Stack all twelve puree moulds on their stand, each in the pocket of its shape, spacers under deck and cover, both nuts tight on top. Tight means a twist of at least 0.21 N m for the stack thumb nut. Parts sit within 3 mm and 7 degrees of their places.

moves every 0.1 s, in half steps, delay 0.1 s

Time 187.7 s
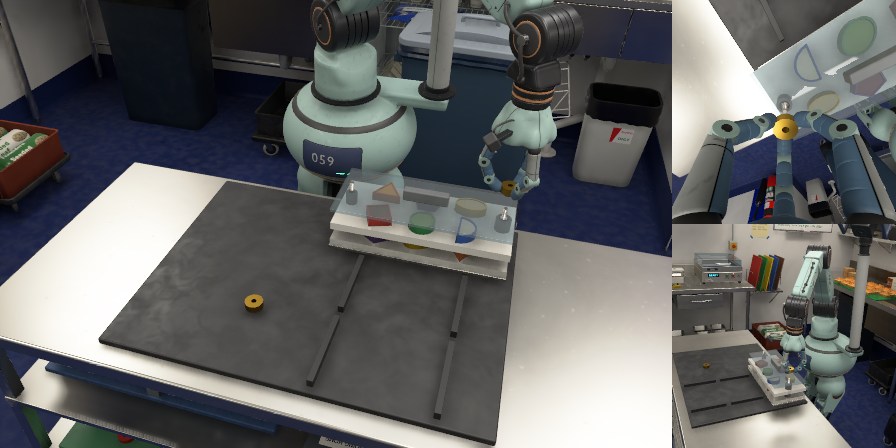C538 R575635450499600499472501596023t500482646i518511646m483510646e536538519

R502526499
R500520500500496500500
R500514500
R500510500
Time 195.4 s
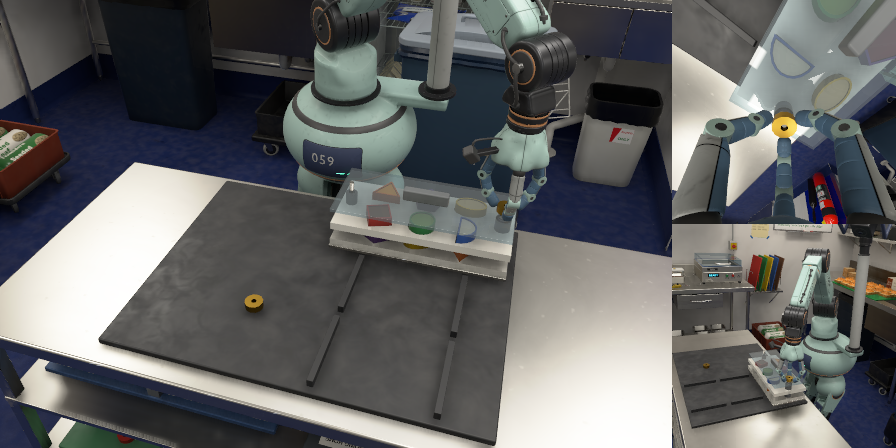C538 R575644450500600500489500599032t500476647i520512647m480512647e537541517

R500500500500476500500
hold
Ri501500500
Rt500506500i495497500m505497500
hold
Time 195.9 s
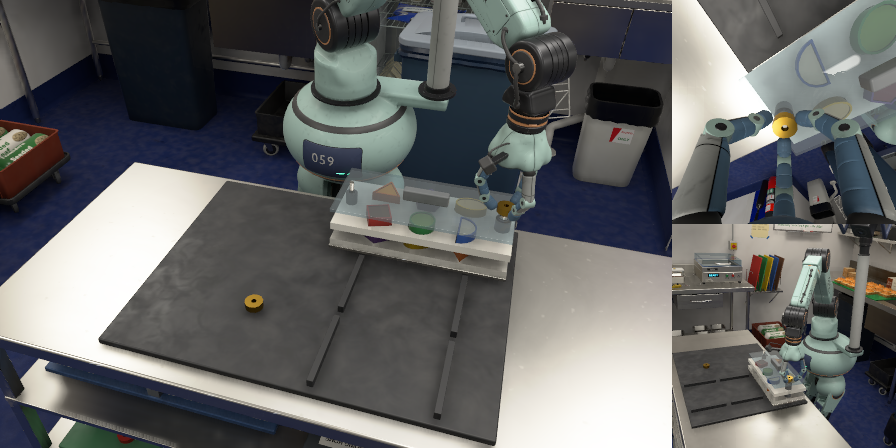C538 R575644450500600500478500598031t500477647i520512647m480512647e537541517

R500500500500506500500t500506500i498498500m505497500
R500500500500522500500t500502499i497498499m502499499
R500502500500544500500t500506497i492495496m507496496
R500502500500576500500t500510495i486493493m511492493
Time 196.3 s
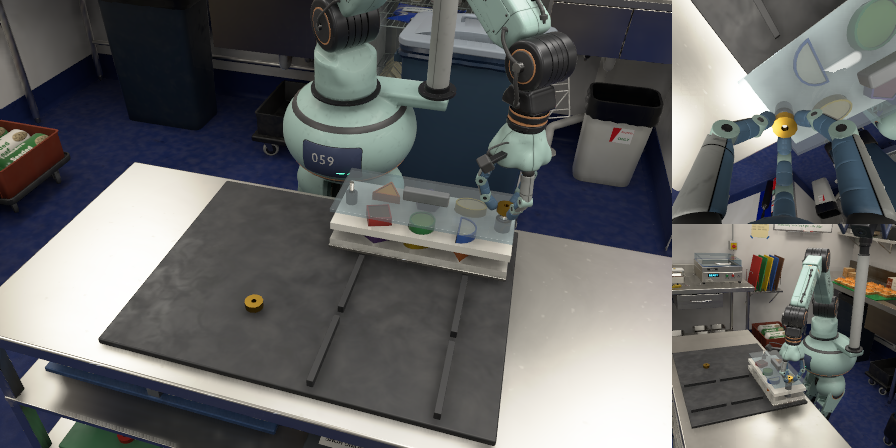C538 R575644450500600500490500599026t500480647i519511648m483511647e537541517

R500500500500600500500t500509496i487494494m510493495
R500500500500612500500t500509496i487494494
R500500500500614500500t500510496i486493494m510492495
R501500502498614501500t500512495i485492493m512491494
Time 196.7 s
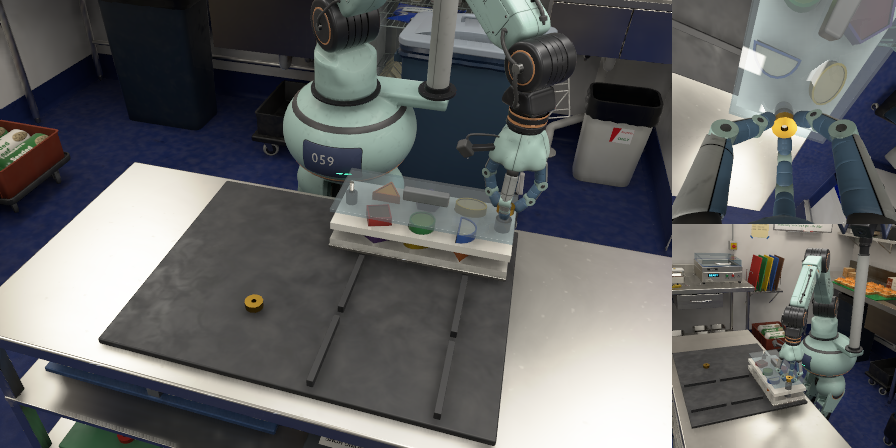C538 R575644450500600500560500580024t500481647i518510647m484510646e537541517

R501500502498614501500m513491493
R501500502500614500500
R501500502500612500500
R501500502500614500500
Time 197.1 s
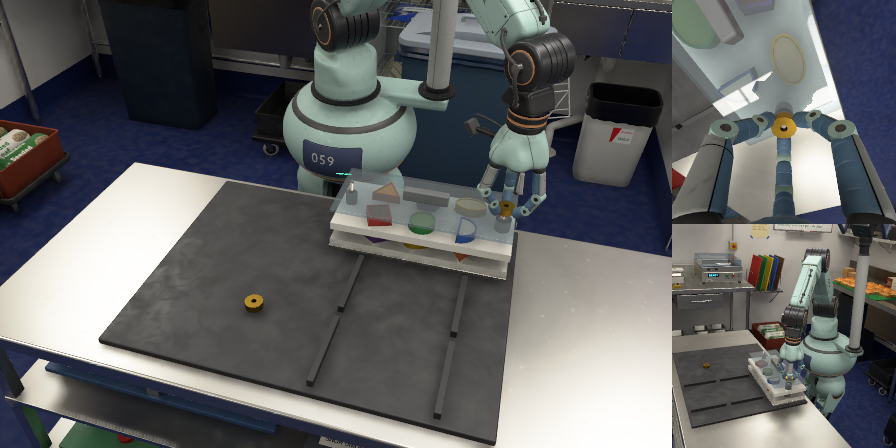C538 R575644450500600500600500507023t500480647i517510647m484509646e537541517

R501500502500614500500
R501500502500614500500
R503500500500614500500
R504500502500616500500
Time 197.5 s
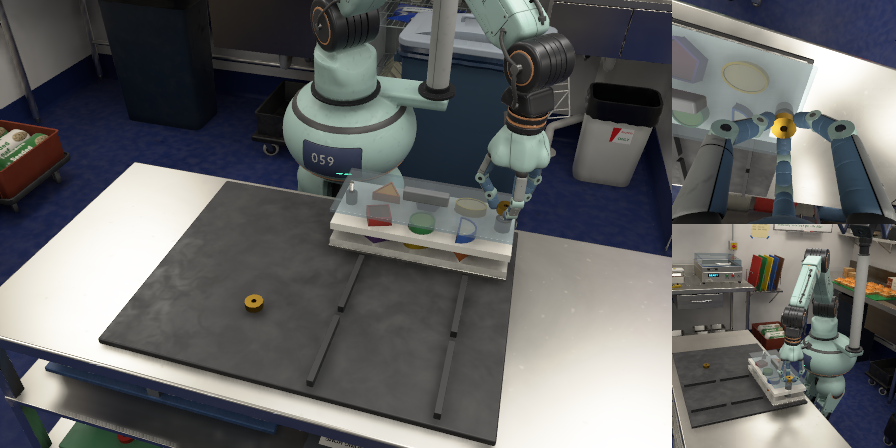C538 R575644450500600500571500430023t500480647i517510647m483509647e537541517

R504500502498614501500
R503500500498614501500
R503500500500614500500i488491493
R503500500500614500500
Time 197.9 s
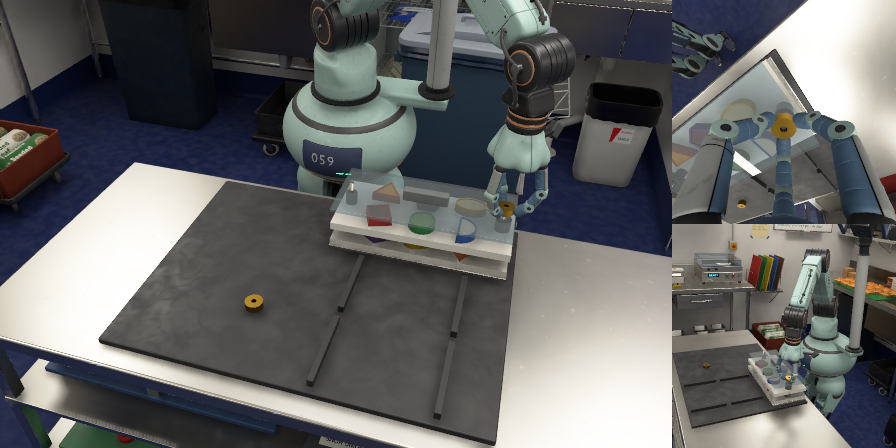C538 R575644450500600500493500400023t500481647i516511647m483509647e537541517

R503500500498614501500
R503500500498616501500
R504500499497616500500
R504500499497614500500
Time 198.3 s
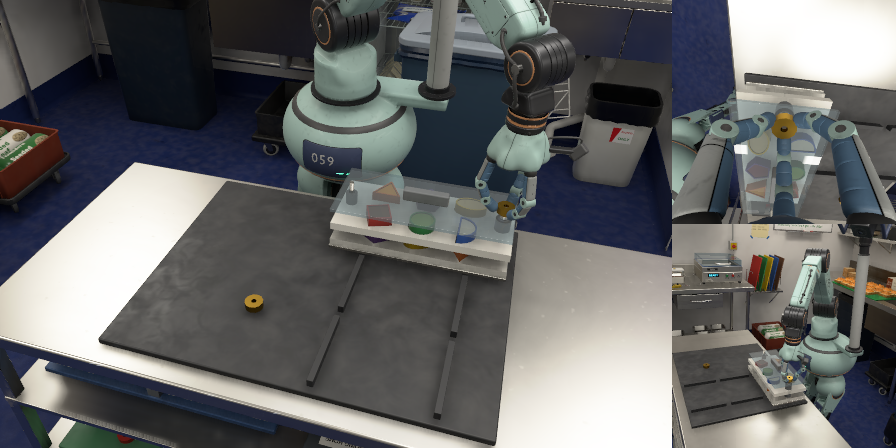C538 R575644450500600500414500449023t500481647i517511647m483510647e537541517

R504500499500614500500
R503500498500614500500
R502500499498614501500i487489493
R502500499498614501500
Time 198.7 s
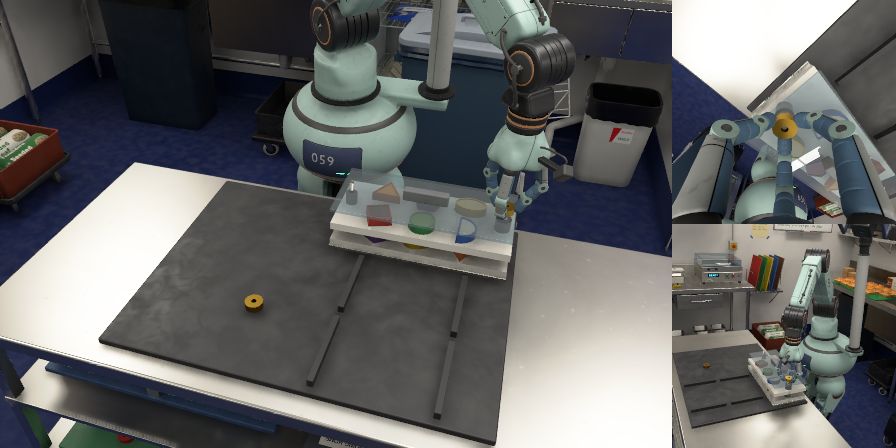C538 R575644450500600500402500521023t500481647i517511647m484511647e537541517

R502500499500606500500
R502500499500568500500
hold
hold
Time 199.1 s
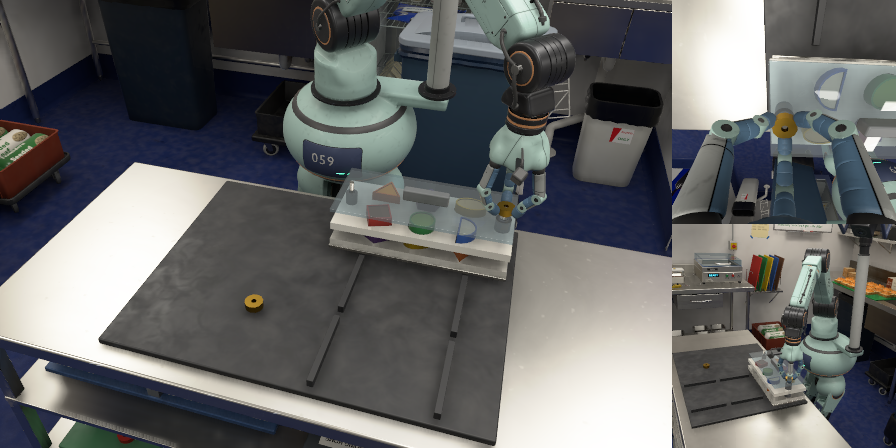C538 R575644450500600500432500573023t500481647i518511647m484511647e537541517

hold
Rt500506498i493495497m506494497
R502500499500496500500t500499500i499500500m501500500
R502500499500478500500t500498500i502501500m498501500
R500500500500454500500t500496500i503502500m497502500
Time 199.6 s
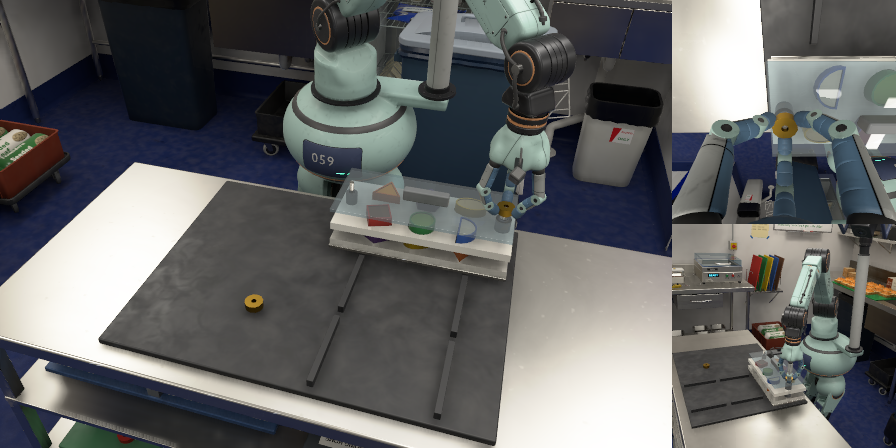C538 R575644450500600500430500571026t500480647i519512647m483511647e537541517

R500500500500424500500
R500500500500400500500m498501500
R500500500502390499500t500499500i500499500
R500500500502386499500
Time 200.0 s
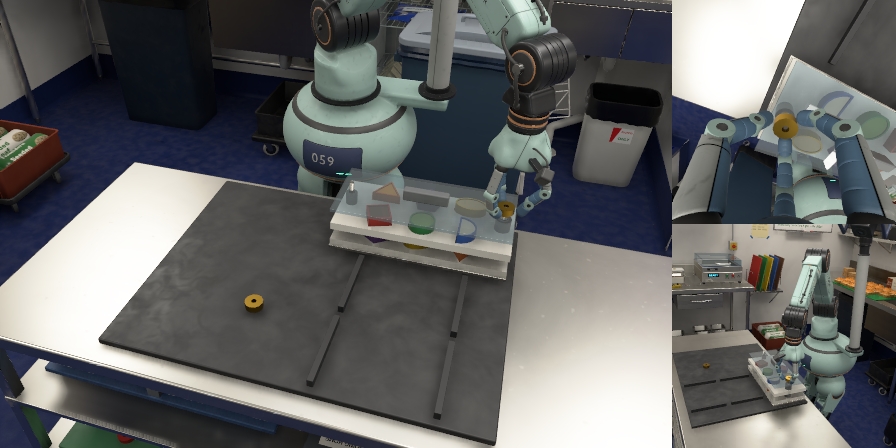C538 R575644450500600500401500517032t500477647i521513647m480513647e537541517

R500500500502386499500
R500500500500384500500m499499500
R500500500500386500500
R500500500502388499500
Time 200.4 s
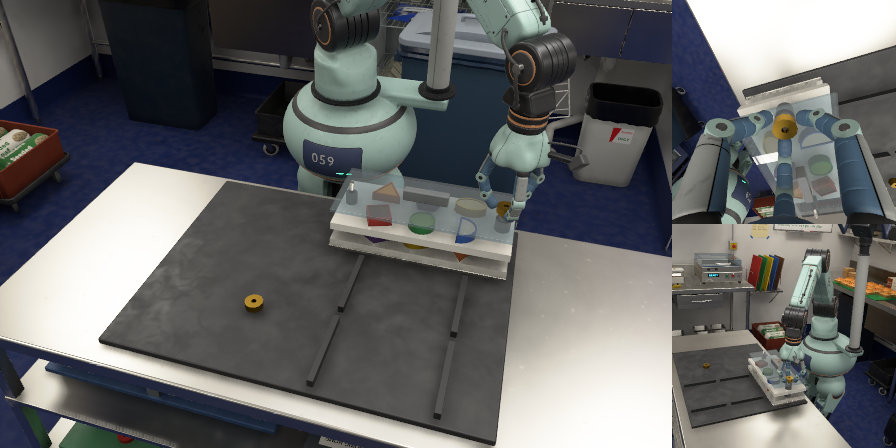C538 R575644450500600500422499437032t500477647i521512647m479512647e537541517

R500500500502386499500i500500499
R499500498502386499500
R500500500502386499500
R500500500502386499500
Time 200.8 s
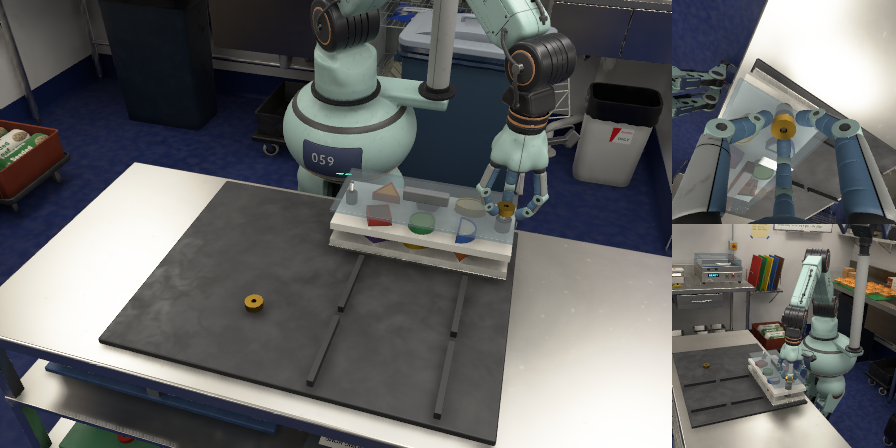C538 R575644450500600500496500400032t500477647i521512646m479512647e537541517

R500500500500386500500
R500500500500386500500
R500500500502386499500
R500500500502384499500
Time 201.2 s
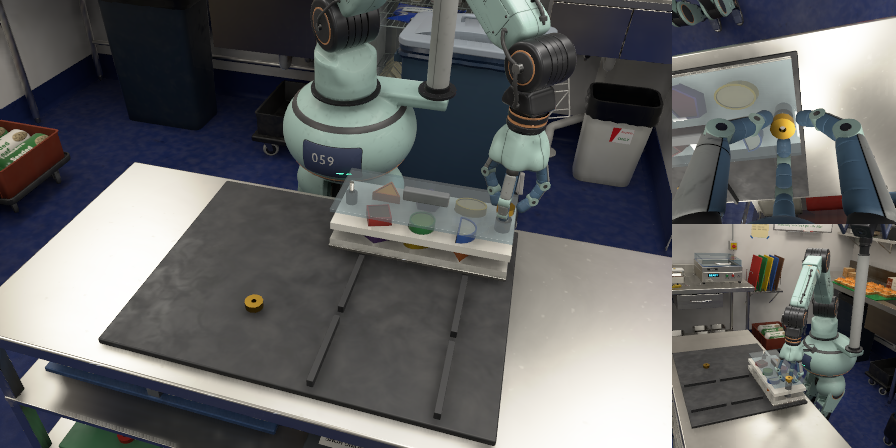C538 R575644450500600500573500431032t500477647i521512646m479512647e537541517

R500502500500384500500
R500500500500386500500
R500500500502388499500
R500500500502386499500
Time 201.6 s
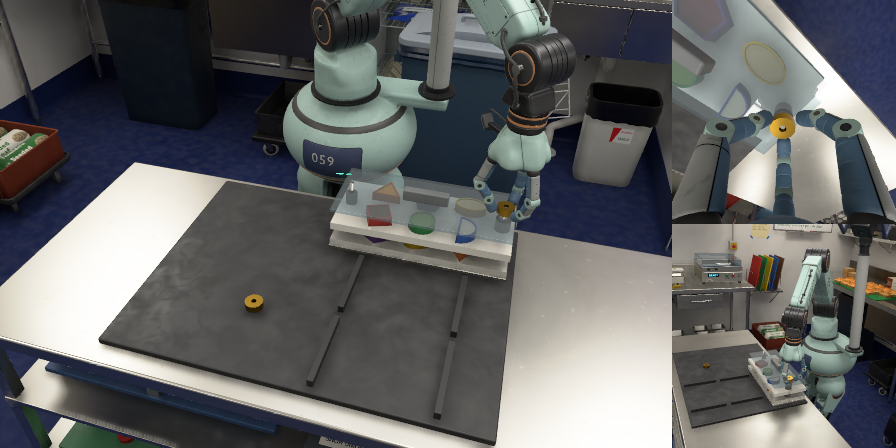C538 R575644450500600500599500511032t500476647i521512646m479512647e537541517

R500500500500386500500
R500500500500386500500
R500500500500386500500
R500500500502386499500
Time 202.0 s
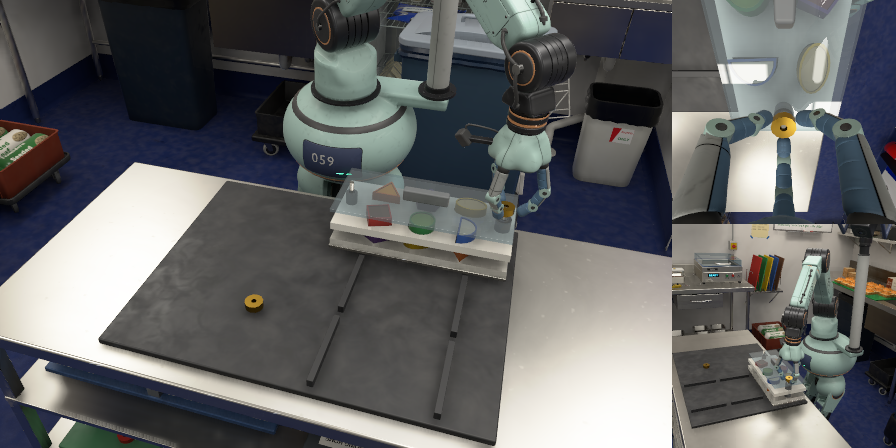C538 R575644450500600500548500588032t500476647i521512646m479512647e537541517

R500500500502386499500
R500500500499394498500
R500500500499434498500
R500500500500476500500
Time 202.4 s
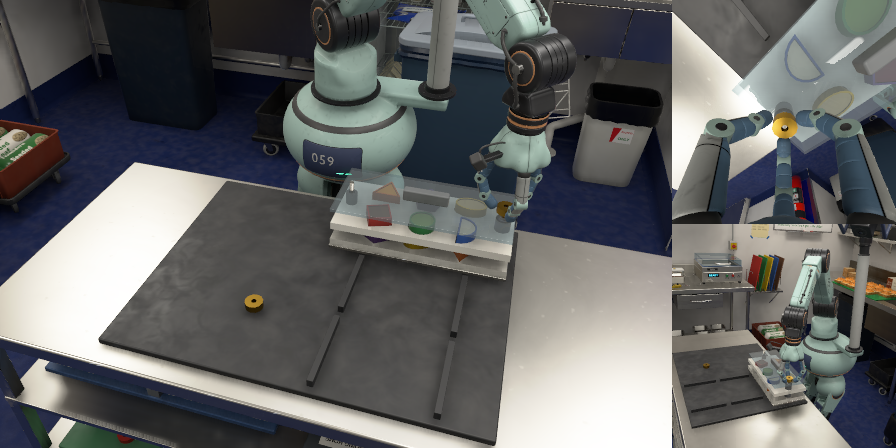C538 R575644450500600500482500598032t500476647i521512646m479512647e537541517

hold
hold
Rt500506499i496498500m505497499
R500500500500506500500
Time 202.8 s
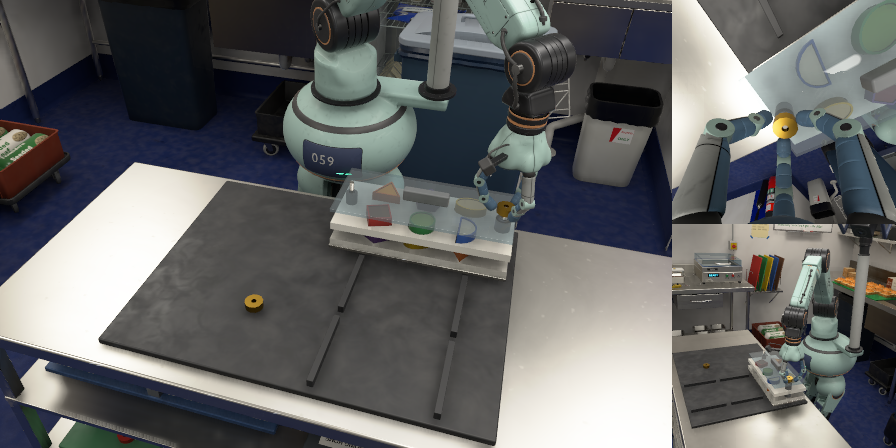C538 R575644450500600500479500598028t500479647i520512647m481511647e537541517

R500500500500522500500t500506500m505497500
R500500500500544500500t500499500i501500500m502499500
R501500502500576500500t500504498i494497498m505497498
R501500502500602500500t500508496i488494495m509494495
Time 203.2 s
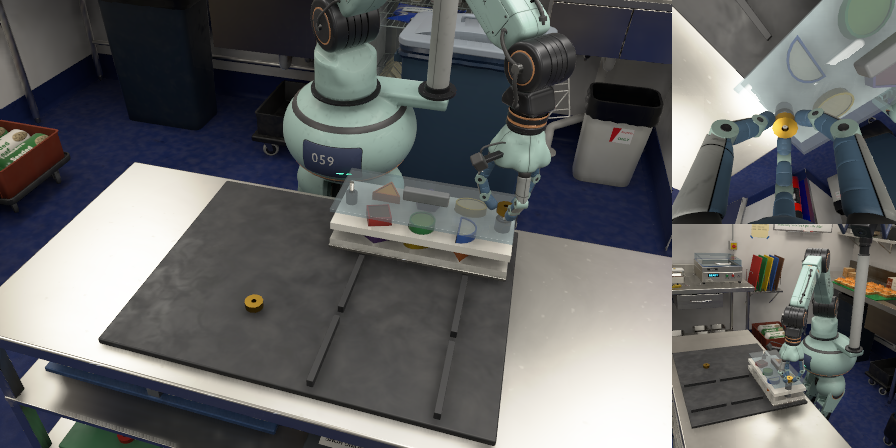C538 R575644450500600500522500598025t500479647i519511647m484510647e537541517

R500500500500612500500t500510496i488494495m509493495
R500500500500614500500t500511496i489494495m509493495
R500500500498612501500t500512495i488494494m510492494
R500500500500614503500i488493494m511491494
